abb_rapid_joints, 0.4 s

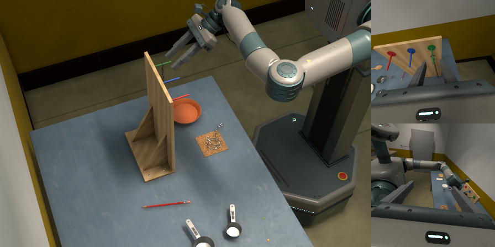R joints 40 60 35 132 -38 86 5, 296 -286 1458, 21 93 -29, 97 -22 -3, 128. L joints 89 6 -87 104 -140 93 89, 685 -110 1184, 76 -8 -65, -11 -99 0, 45. Torso joints 829. Camera 1243 996 2472, -29 -53 -80, -88 48 0
T_ROB_R: MoveAbsJ [40.1,60.4,34.7,131.7,-38.2,85.5,5.1], vmax, fine, tool0;
T_ROB_R: g_MoveTo 128.0;
T_ROB_L: MoveAbsJ [89.1,6.1,-87.4,104.1,-140.2,92.8,89.1], vmax, fine, tool0;
T_ROB_L: g_MoveTo 45.0;
Set_torso [829.1];

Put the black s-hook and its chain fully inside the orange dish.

T_ROB_L: MoveAbsJ [86.8,5.8,-89.0,98.7,-143.1,87.4,86.8], vmax, fine, tool0;
T_ROB_L: g_MoveTo 39.0;
